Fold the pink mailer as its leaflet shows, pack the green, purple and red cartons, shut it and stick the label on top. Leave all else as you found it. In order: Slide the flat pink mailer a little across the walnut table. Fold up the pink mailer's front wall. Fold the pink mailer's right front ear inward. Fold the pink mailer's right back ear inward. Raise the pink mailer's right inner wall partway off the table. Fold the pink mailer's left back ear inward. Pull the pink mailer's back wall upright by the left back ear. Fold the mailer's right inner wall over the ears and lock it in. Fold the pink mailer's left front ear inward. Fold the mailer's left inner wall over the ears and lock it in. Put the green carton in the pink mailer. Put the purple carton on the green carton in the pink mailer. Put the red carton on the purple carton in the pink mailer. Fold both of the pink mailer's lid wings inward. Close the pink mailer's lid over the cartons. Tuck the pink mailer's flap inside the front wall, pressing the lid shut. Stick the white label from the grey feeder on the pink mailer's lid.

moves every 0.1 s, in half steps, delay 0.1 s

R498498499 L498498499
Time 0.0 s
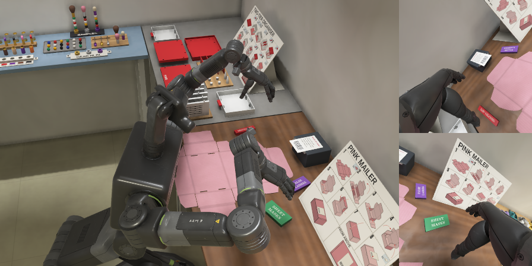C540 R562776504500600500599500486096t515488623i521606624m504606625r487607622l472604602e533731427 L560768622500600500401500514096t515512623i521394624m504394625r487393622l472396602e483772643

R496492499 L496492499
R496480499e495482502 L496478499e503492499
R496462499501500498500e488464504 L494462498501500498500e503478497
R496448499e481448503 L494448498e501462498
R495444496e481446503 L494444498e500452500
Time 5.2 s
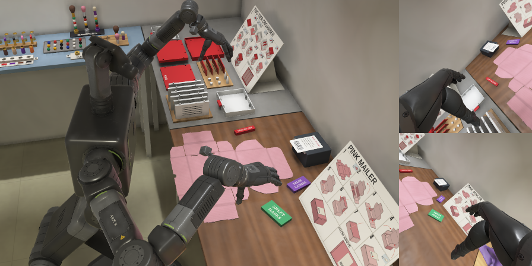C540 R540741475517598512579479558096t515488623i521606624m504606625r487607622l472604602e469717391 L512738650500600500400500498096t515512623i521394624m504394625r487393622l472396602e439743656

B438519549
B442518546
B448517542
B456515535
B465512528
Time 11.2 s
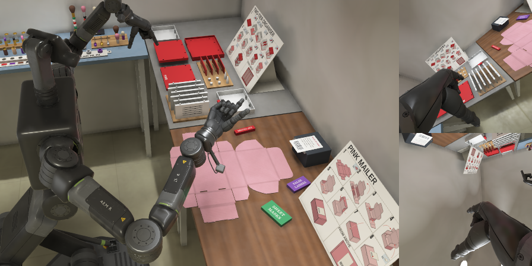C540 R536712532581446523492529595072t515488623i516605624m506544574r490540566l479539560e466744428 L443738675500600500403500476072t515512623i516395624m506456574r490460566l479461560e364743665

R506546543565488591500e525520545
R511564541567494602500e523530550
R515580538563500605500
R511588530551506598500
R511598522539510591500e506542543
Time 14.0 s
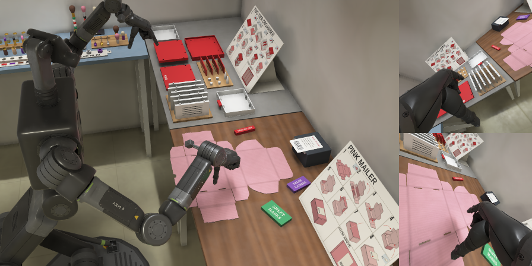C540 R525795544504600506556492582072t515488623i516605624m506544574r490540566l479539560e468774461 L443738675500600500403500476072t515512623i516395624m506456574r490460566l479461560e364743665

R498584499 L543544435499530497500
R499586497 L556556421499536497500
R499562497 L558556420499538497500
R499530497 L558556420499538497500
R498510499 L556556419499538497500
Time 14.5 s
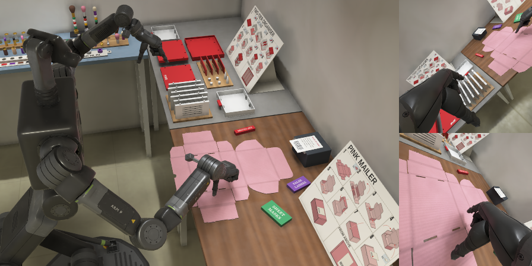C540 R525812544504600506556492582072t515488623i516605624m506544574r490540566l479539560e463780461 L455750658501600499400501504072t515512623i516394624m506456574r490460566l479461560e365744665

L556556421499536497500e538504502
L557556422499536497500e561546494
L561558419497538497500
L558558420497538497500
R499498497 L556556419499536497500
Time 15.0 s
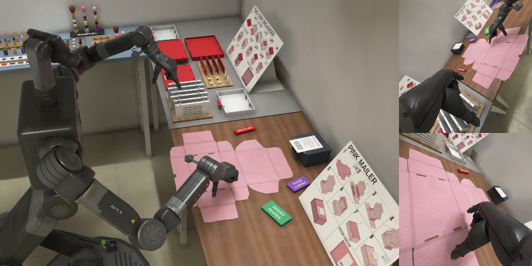C540 R525813545504600506556492582072t515488623i516605624m506544574r490540566l479539560e463780461 L470766638502600497407503537072t515512623i516394624m506456574r490460566l479461560e377750664

L556556419499536497500
L556556419499538497500
L556556421499538497500
L554556420499536497500
L554556420500536496500
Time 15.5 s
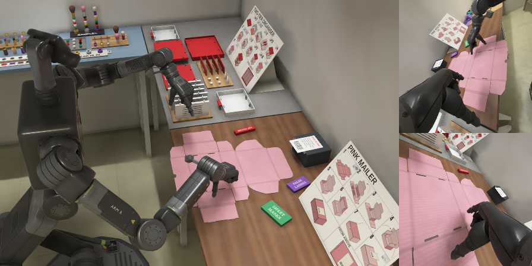C540 R525813544504600506556492582072t515488623i516605624m506544574r490540566l479539560e463780461 L486782617502600495425504566072t515512623i516394624m506456574r490460566l479461560e398764655

L556556421500536496500
L556556421499536497500
L555556423499536497500
L555556423499536497500
L556556421499536497500
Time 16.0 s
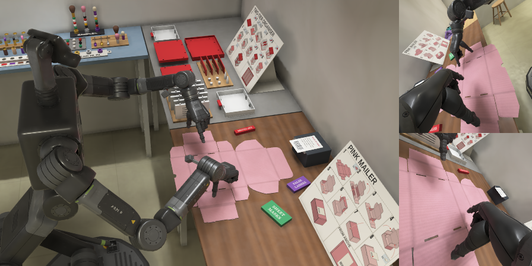C540 R525813544504600506556492582072t515488623i516605624m506544574r490540566l479539560e463780461 L501797597502600494451506587072t515512623i516394624m506456574r490460566l479461560e417771641

L554556420499536497500
L554556420500538496500
L551552428500534496500
L531532454501522498500
L511510483501508498500
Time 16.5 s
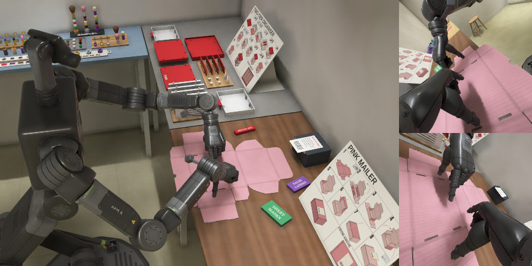C540 R525813544504600506556492582072t515488623i516605624m506544574r490540566l479539560e463780461 L515812577501600492481508598072t515512623i516394624m506456574r490460566l479461560e436770620

L499498502
hold
hold
hold
R500498500
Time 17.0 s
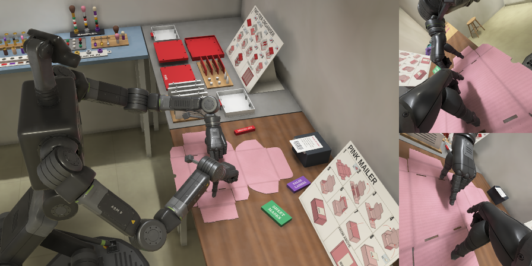C540 R525813544504600506556492582072t515488623i516605624m506544574r490540566l479539560e463780461 L515813577502600492482508598072t515512623i516394624m506456574r490460566l479461560e438770618

R499498502 L496496499
hold
hold
hold
R499510497 L498510499
R500522496 L501522498
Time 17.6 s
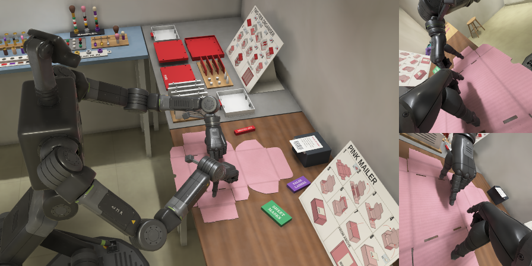C540 R525813545504600507556492582072t515488623i516605624m506544574r490540566l479539560e463780461 L515812577502600492482508598072t515512623i516394624m506456574r490460566l479461560e438770618

R499526497 L500526496
R500520500 L499520497
R498516499 L498514499
R496510499 L498510499
R490510494 L491508494500498500500
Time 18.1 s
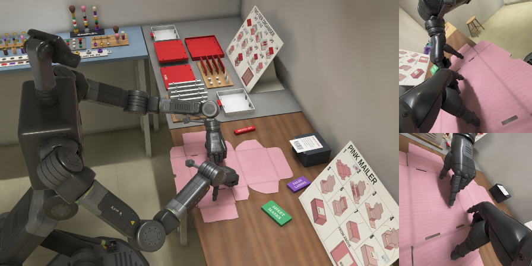C540 R525818544504600507556492582073t515487623i516605624m506544574r490540566l479539560e461782461 L516818576502600492482508598072t515513623i516394624m506456574r490460566l479461560e438771616

R484510487500498500500 L481508488
R471510475 L464506477
R458512466500496500500t502498500 L451504467497496501500t505497502
R452510459 L444504462t506496502
R450510458503496499500t502498500 L443504460497494501500t508495502
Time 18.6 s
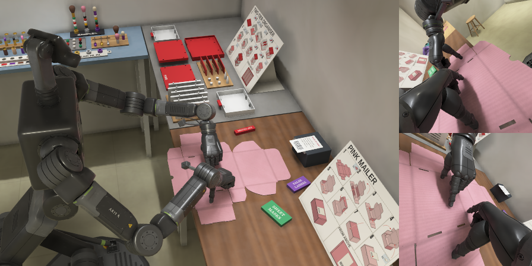C540 R521818541504600506555493583071t514489623i516605624m506544574r490540566l479539560e459782456 L510818572502600493481507598075t510515621i516394624m506456574r490460566l479461560e433775618

R451510461503496499500 L445504460
R455510462502496501500 L446504463497496501500t508494502
R466510471t503499500 L461506474497496501500
R479510483502498501500 L476506484t507494503
R489510491t504499500 L488506493t506493503
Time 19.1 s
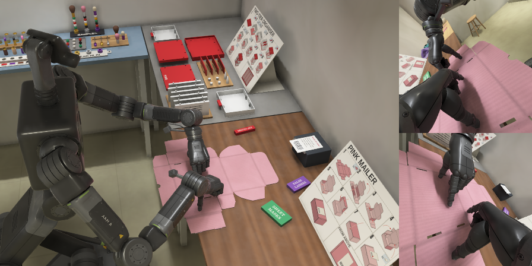C540 R510818532504600506552493585072t514488623i516605624m506544574r490540566l479539560e453783445 L498818563503600494477507597074t514514622i516394624m506456574r490460566l479461560e425782621

hold
hold
Lt506493503
R494508498t504499500
R494494498 L498512499501498503500t506492503
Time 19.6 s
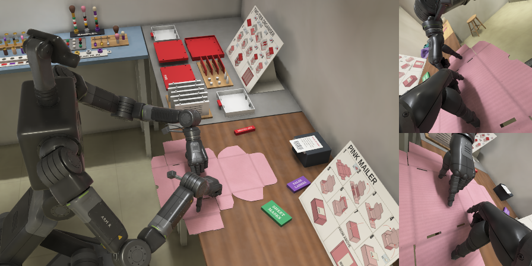C540 R509818531504600506552493585072t514488623i516605624m506544574r490540566l479539560e452783444 L497818563502600494477507597073t515514623i516394624m506456574r490460566l479461560e424782621

R492478499t504501500i499498500 L502516501507498503500
R482470501506500496500 L504522501511498504500
R468472504507502494500t499502501i500498501 L503522503509498504500
R455480505507502494500t497503501i500498501 L500522504t502492502
R448486507509502495500t497506501i500495501 L499522504502498501500t501492502
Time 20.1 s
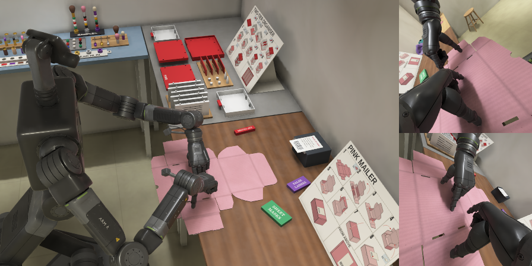C540 R504813532506599509552489585070t517489623i515604624m506544574r490540566l479539560e451783442 L498819563500600501476499597073t519512623i516393623m506456574r490460566l479461560e427781620

R447492504509500495500 Lt500493502i498502501
R446496500509500495500 Lt499493502i498503501
R447498498509500495500t500503501i500497501 Lt499493502
R444502499510500496500t500510502i500490502m500500498r500501498l500500498 Lt498493502i498503501
R444502499509502495500t500505500i500495500m501500500r500501500l500500499 Li498503501
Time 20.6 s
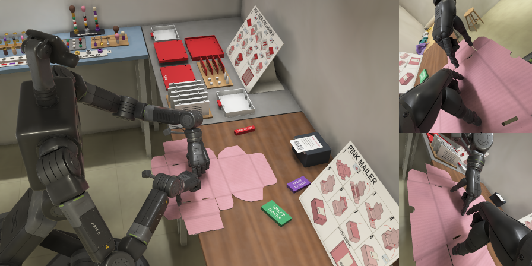C540 R490811532511598517552480583060t515496625i515597626m506544574r490540566l479539560e441786436 L498819563501600501476499597073t518512623i516393623m506456574r490460566l479461560e427781620

R444500499509502495500t500507501i500493501m500500499r500500499 Lt497492502
R444500499509500495500t500495499i500505499m500500501r500500501l500500501 Li498504501
R444502499509500495500t500500499i500499499 Lt497492502i498504501
R446500500509502495500t500499499i500501499 Lt497492502
R446500500508502497500t500504499i500496498 Lt496492502
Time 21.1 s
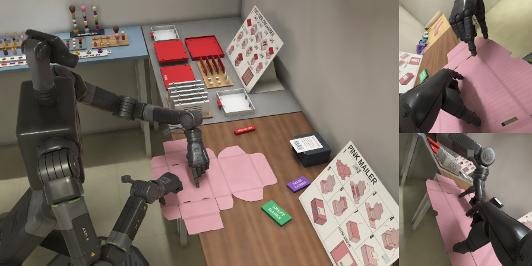C540 R474811532517595525551470580053t515500625i515592626m506544574r490540566l479539560e428789430 L498819563501600501476499597073t517512623i515393623m506456574r490460566l479461560e427781620

R449502499508500497500t500503498i500496495 Li498505502
R455506499509500495500t500505495i500495493 Lt496492502
R470514501509500495500t500505492i500496492 Lt496492502i498506502
R486524503509502495500i500496492 Lt496492502
R505536504509502495500t499504492i500496492 Lt496492502
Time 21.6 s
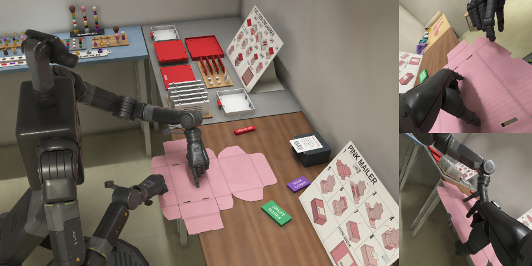C540 R463813532521592532550462577042t516508619i515584617m506544574r490540566l479539560e414790426 L498819563501600501476499597073t516513623i515394624m506456574r490460566l479461560e427781620

R519544507509500495500t500506491i501495492
R527548507509500495500t500506492i501495494 Lt495491502i499505502
R528546505509500495500t501505494
R518530503t500504500i500496500m500500499r500500499l500500499
Rt500502499i500499500m500499500r500499500l501500500
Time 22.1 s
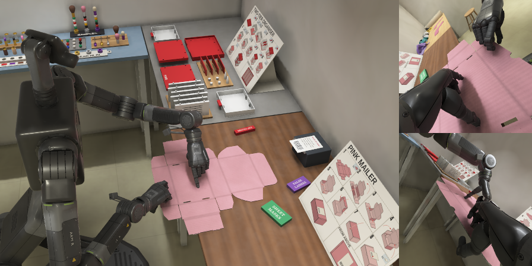C540 R467824533526588539549453574030t516515608i516577608m506544574r490540566l478539560e409791427 L498819563501600501476500597073t516513623i515394623m506456574r490460566l479461560e427781620

Rm500500501r500500501
Ri500501499m500500501r500500501 Lt495491502i500506502
hold
Ri500501500 Li500507502
R506502502
R507502503
hold
Lt494491502
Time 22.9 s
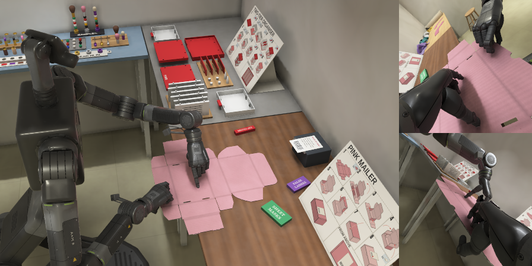C540 R468824534526588539549453574029t516517607i516577608m506544575r490540567l479539560e410791427 L498819563501600501475500597073t516513623i515393623m506456574r490460566l479461560e427781620

Li499508503
Lt494490502
hold
Li500508502
R508500507
R520498519500502500500
R529488525497506503500 Li500509503
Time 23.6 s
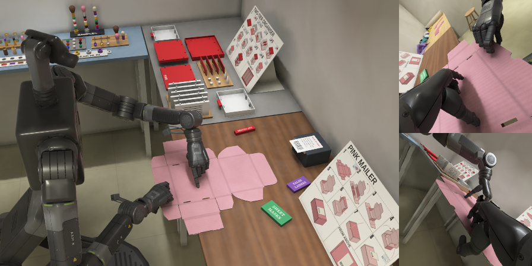C540 R469824534526588539549453574029t516517607i516577608m506544575r490540567l479539560e410791428 L498819563501600501475500597073t515512623i515393623m506456574r490460566l479461560e427781620

R526474517491512507500
R520464508484516513500 Li499510503
R524458505481520516500 Li500510503
R530460506480522518500 Li500511503
R536462508479524520500t499501498
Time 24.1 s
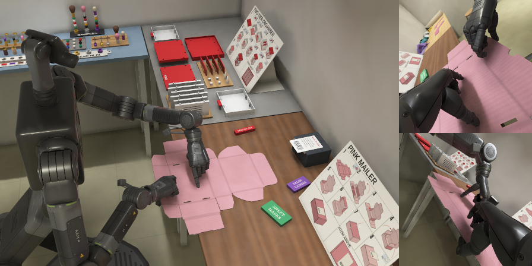C540 R474819537523593527560465572030t516515608i516577608m506544575r490540567l479539560e415797438 L498819563501600501475500597072t514512623i514394623m506456574r490460566l479461560e427781620

R542466508479524520500t499502498 Lt496492502i501511503
R548470509482526519500 Lt498493501i502511503
R555478509485528516500t499502498 Lt499494501
R563486510491530511500 Li503512503
R567498510496528505500t499502498 Lt500494501i503513503
